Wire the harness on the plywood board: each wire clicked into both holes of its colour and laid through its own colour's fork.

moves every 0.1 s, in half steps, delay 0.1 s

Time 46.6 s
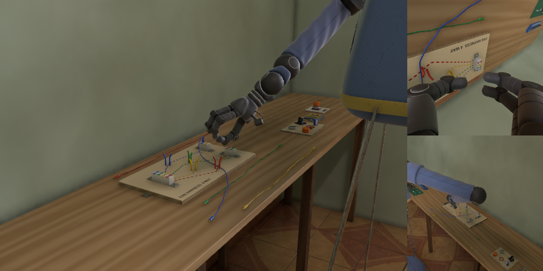C518 R511612583429568483458440432028t500474659i515524660m485525660e640501670

R495506422556436482500e355448487
R495508422554434482500e351456477
R494508420552432480500e365494468
R495510419548430479500e382536457
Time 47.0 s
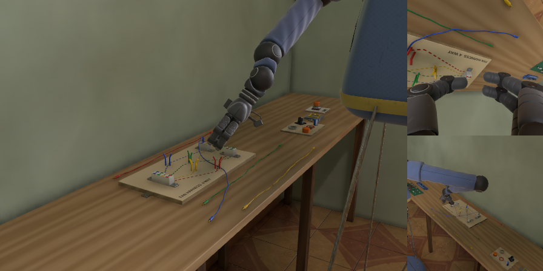C518 R510614567445582484494477403028t500474659i515524660m485525660e612492668

R493512420544430480500e392562451
R493512423537434481500e384546442
R495514425532438479500
R493514423531438481500
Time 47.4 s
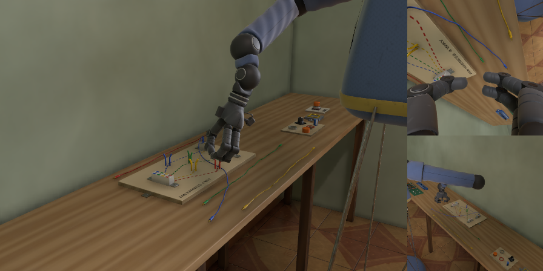C518 R509617552464592487542504409028t500474659i515524660m485525660e588501658

R492516419528438480500
R494518417524438479500
R495520413521436479500e372484397
R497520412520438480500e379486391
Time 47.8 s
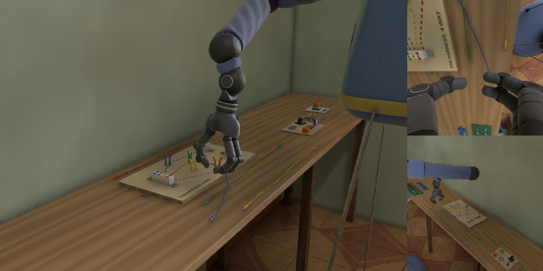C518 R508621536481598493579510439028t500474659i515524660m485525660e558498640

R496520408515440481500e391494386
R495520403512442481500e402502384
R495518419509454486500e425504401
R498514440506470492500
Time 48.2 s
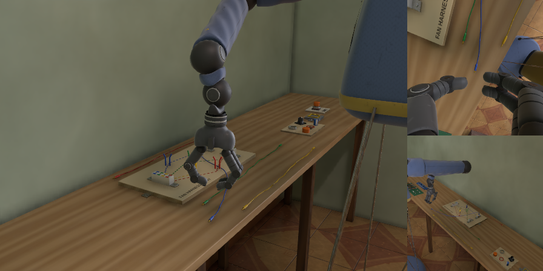C518 R507626517497600498598503479028t500474659i515524660m485525660e535496617

R501506467503486495500
hold
R500498497
hold
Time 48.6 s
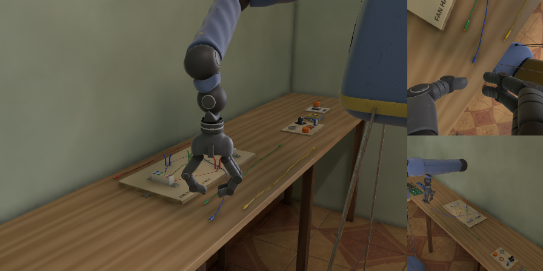C518 R507627511500600500599500488028t500474659i515524660m485525660e528496606

hold
hold
hold
R500500497
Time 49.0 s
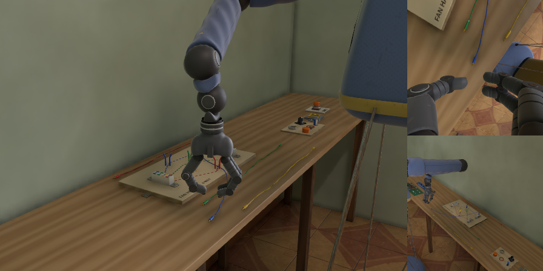C518 R507627511500600500599500488028t500474659i515524660m485525660e527496606

hold
hold
hold
R502526511500504500500
R503554527500512500500
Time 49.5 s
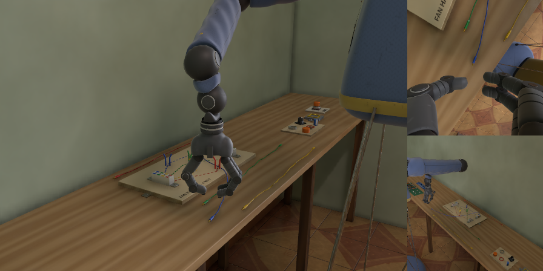C518 R507628511500600500599500488028t500474659i515524660m485525660e528497606

R505572539500516500500
R505574539500516500500
R505566527500510500500
R502552511500506503500e514532507
